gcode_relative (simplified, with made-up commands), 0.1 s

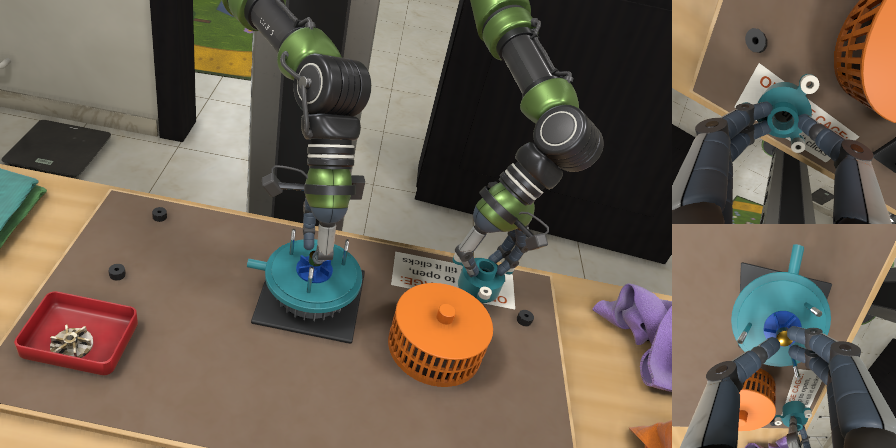R 494 -35 119, -8 0 -100, -100 -3 8, 8, tips 0 -13 145, 12 12 147, -12 12 146. L 477 235 72, -1 5 -100, 26 -96 -5, 26, tips 0 23 145, 12 -21 146, -12 -21 145. Base. Camera 1149 -153 740, -74 16 -65, 10 99 12

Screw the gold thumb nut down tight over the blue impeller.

T1 G91 G1 X-0.3 Y0.2 Z0.6 A-0.1 B0.3 C0.1 S8.6
T2 G91 G1 X0.0 Y0.0 Z0.0 A0.0 B0.0 C0.0 S11.3
